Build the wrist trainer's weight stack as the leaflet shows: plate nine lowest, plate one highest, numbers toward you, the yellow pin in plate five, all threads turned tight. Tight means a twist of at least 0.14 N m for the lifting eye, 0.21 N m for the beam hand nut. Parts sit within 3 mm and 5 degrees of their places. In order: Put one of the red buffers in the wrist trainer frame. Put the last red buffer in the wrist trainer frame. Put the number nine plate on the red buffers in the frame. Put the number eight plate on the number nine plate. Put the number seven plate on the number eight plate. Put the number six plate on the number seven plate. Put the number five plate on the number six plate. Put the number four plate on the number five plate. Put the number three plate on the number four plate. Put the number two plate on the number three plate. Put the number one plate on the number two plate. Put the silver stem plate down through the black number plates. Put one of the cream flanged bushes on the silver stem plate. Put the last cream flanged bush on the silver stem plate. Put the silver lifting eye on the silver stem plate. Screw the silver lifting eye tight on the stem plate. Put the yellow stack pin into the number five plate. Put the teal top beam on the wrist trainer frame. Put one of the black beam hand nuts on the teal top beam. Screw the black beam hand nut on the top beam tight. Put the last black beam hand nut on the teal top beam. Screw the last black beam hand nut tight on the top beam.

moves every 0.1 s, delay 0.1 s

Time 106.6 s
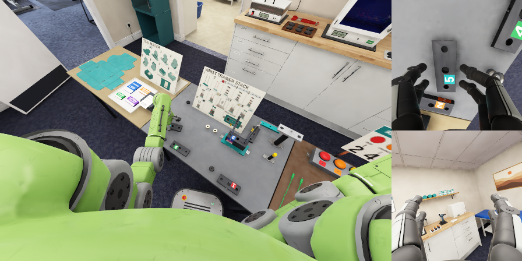C559 R700534291590463522531522407126t518426647i518574647m482574647r482426647e582594250 L458687369500600501466501406063t518513646i518434647m482434646r482513647e454623292

L500513500
L500514499
L500510500
L500509499
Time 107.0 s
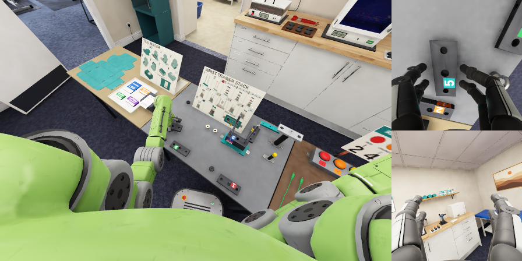C559 R700534291590463522531521407126t518426647i518574647m482574647r482426647e582594250 L458691370500600501466501406063t518513646i518434647m482434646r482513647e454624292

L500506499
L500504499
hold
Lr500501499
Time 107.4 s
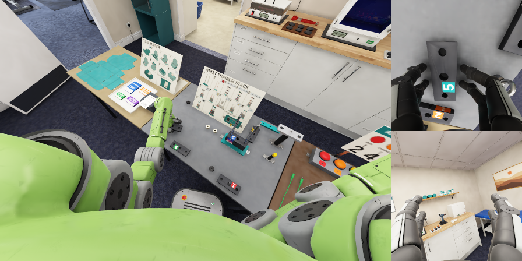C559 R700534291590463522531522407126t518426647i518574647m482574647r482426647e582594250 L458694370500600501466501406063t518513646i518434647m482434646r482513647e455624292

hold
Lt500498500i500503500m500503500r500497500
Lt500496500i500505500m500505500
Li500505500m500505500r500496500
Lt500496500i500505500m500505500r500496500
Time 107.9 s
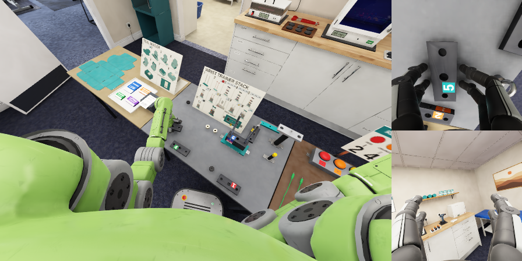C559 R700534291590463522531522407126t518426647i518574647m482574647r482426647e582594250 L458694370500600501466501406056t518510646i518438647m482438647r482511646e455624293

Lt500496500i500505500m500505500r500496500
Lt500496500i500505500m500505500r500496500
Lt500497500i500505500m500505500r500496500
Lt501500500i500501500m500502500r500499500
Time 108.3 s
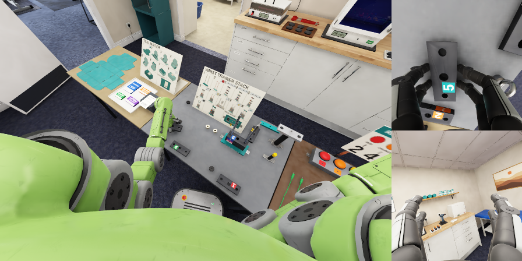C559 R700534291590463522531522407126t518426647i518574647m482574647r482426647e582594251 L458694370500600501466501406047t518506647i518443646m482443646r482507647e454624293

Lt500490495i500519501m500520501r500485492
Lt500479488i500538498m500538498r500470481
Lt500473481i500551491m500551491r500462471
Lt500473482i500550491m500550491
Lr500463472
Lt500474483
